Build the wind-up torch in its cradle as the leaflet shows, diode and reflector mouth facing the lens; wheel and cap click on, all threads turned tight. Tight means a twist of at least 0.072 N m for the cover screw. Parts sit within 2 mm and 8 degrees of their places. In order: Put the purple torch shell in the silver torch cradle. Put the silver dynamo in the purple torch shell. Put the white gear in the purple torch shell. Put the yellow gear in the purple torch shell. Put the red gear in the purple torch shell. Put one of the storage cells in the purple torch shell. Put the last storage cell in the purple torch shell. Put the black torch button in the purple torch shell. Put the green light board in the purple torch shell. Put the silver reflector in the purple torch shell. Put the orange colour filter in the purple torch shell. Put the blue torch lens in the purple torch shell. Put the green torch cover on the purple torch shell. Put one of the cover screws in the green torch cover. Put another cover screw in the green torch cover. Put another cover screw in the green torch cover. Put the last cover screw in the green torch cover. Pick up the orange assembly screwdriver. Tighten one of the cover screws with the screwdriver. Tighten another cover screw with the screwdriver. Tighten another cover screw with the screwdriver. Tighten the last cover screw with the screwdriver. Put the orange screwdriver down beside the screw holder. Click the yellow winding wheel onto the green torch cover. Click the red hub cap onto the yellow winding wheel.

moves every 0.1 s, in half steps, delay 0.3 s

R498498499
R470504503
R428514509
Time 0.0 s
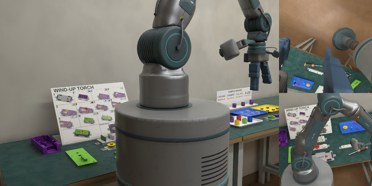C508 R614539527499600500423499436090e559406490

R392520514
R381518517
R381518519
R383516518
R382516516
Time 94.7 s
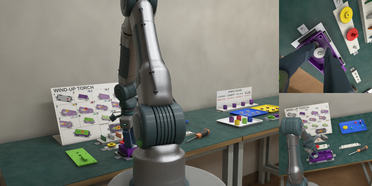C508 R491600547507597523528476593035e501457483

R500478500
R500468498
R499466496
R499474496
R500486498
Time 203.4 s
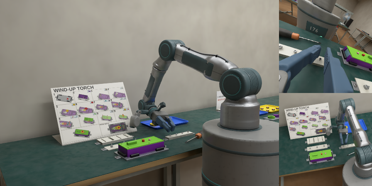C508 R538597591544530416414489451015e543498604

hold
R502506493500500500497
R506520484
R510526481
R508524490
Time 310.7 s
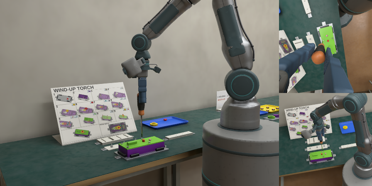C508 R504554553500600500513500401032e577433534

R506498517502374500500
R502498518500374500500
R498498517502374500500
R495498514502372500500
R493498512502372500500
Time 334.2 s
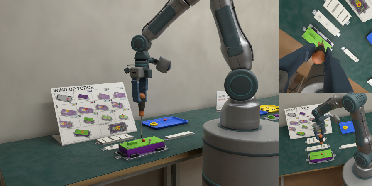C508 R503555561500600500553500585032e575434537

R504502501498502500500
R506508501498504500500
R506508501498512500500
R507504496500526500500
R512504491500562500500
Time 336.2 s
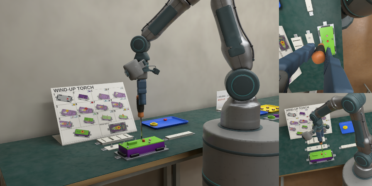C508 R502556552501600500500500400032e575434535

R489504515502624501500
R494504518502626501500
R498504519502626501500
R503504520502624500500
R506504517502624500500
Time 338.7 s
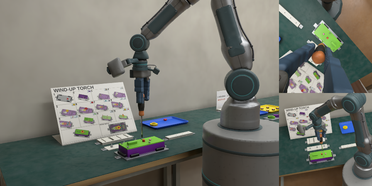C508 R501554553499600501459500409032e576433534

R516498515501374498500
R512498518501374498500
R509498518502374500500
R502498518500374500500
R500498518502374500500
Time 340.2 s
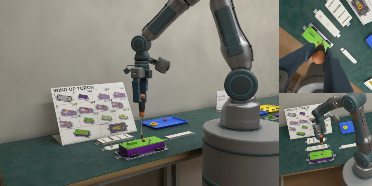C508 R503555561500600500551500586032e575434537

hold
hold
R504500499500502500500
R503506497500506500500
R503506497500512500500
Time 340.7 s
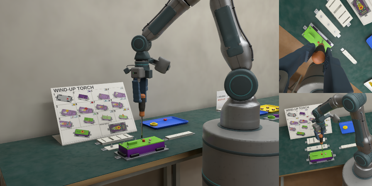C508 R503555561500600499550501586032e575434537

R507504496500526500500
R513506493500562500500
R518506488498600500500
R517504484498620500500
R512504481498624500500
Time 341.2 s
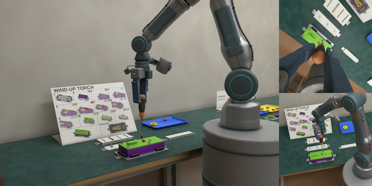C508 R503556561500600500558500581032e575434537

R507504480496624499500
R503504479496624501500
R499504480496626501500
R495504481496626501500
R490504484497624503500
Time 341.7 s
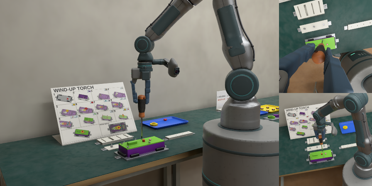C508 R506556557500600502600500496032e578433535

R488504486497624503500
R486504491497624503500
R484504494499626502500
R483504498499626502500
R502498500500500500500
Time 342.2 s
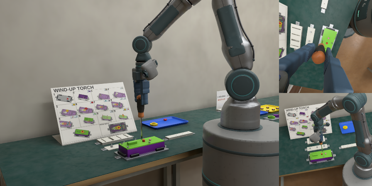C508 R504556553501600501542501409032e576433534

hold
hold
hold
hold
hold
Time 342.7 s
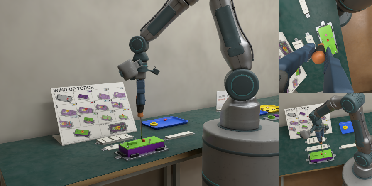C508 R502556552501600500500500400032e575434535

hold
hold
hold
R502500500500518502500
R500502500500536502500
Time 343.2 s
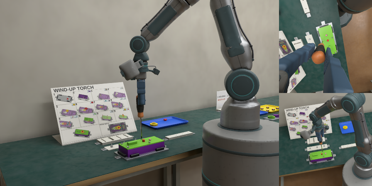C508 R502556552501600500500500400032e575434535

R498502500500546502500
R498502500500544500500
R500502500500530500500
hold
hold
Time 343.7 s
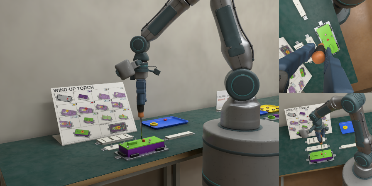C508 R502556552500600500480500402032e575434535

hold
R506500501500490500500
R508498500500480500500
R508496500500484500500
R504494499
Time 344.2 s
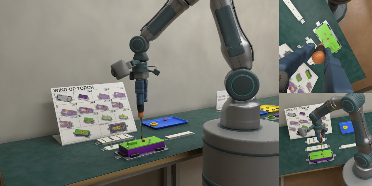C508 R501556552500600500468500405032e574434535

R502482500
R504472499500494498500
R512472499500462500500
R520480497500428500500
R526488498500400500500
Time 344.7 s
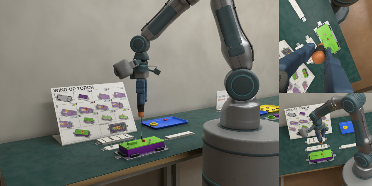C508 R502555552500600500477500403032e575433535

R530492497500386500500
R531494499500378500500
R533496498501378498500
R531496499501378498500
R529498499501378498500
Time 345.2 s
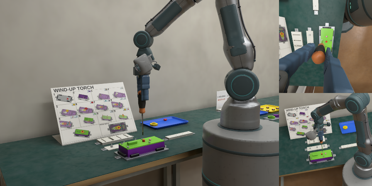C508 R506551552500600500541500409032e582432533

R523498501500378500500
R517498502500376500500
R511500502502376500500
R507500502502378500500
R500500502502378500500
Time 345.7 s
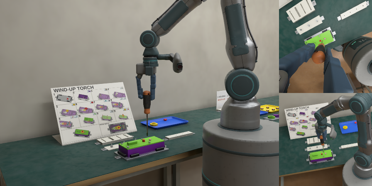C508 R513551552500600500600500493032e587431532

R494500501502386500500
R494500501502426501500
R498500500500470502500
hold
hold
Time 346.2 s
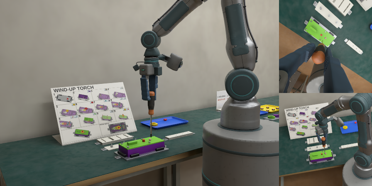C508 R513551552501600500554500584032e587431532

R500500490500498500500
R496504483
R494506477
R495508479498500500500
R497506486
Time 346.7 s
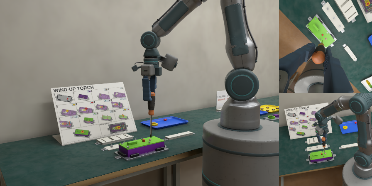C508 R513552552500600500542500591032e586431532

R501504494
R502506500
R504508499
hold
hold
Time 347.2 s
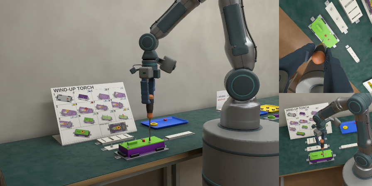C508 R511554548500600500541500591032e584431532

R504500499
hold
R504500499498508500500
R511500493498550500500
R518502489498596500500
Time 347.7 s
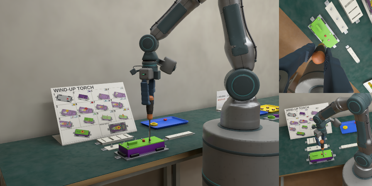C508 R511555548500600500541500591032e584431532

R519502485498622500500
R514502482496626501500
R510502481496626499500
R505502480496626501500
R501502479496628501500
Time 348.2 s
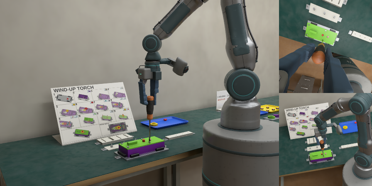C508 R514555546499600501588500547032e586431531

R497502480496628501500
R491502482497628503500
R490502484497628503500
R487502487499628504500
R484502492499628504500
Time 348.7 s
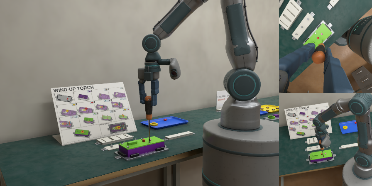C508 R514555542501600501581500441032e586431530

R483502496499626504500
R482502502499626504500
R485502506501628504500
R486502510501628504500
R489502513500628502500
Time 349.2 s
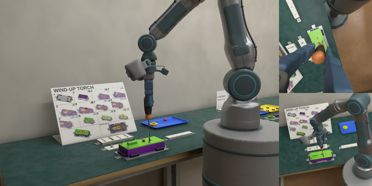C508 R510555539502600500483500402032e583432530

R492502516502628501500
R496502517502628501500
R500502518502628501500
R504502517502628500500
R506502515502620500500
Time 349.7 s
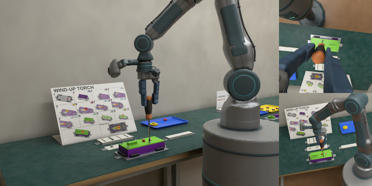C508 R506555542501600499404500473032e580432531

R506502509501578498500
R505502503
R504502499500506498500
R504502499
R504500499
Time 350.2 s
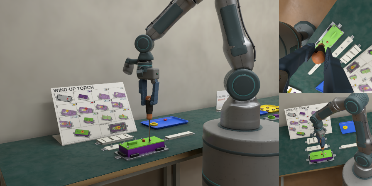C508 R506555546500600500419500559032e580432532

R504492499500500500500
R503482497500492500500
R502482491500450500500
R500490484500404500500
R503498479500380500500
R507498480500376500500
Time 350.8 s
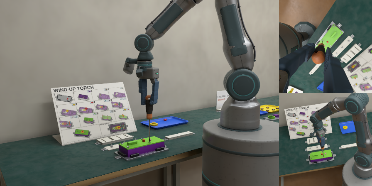C508 R506554545500600500419500558032e580432532

R512498483500374500500
R515496486500374500500
R518496489498374500500
R521498493498374500500
R522498497500374500500
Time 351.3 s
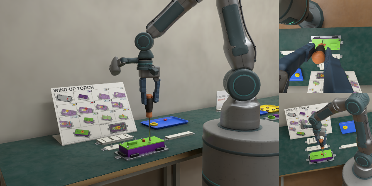C508 R507554541501600501407501465032e582432531

R521498501500374498500
R520498505500374498500
R521498509500374498500
R517498512502374500500
R514498515502374500500
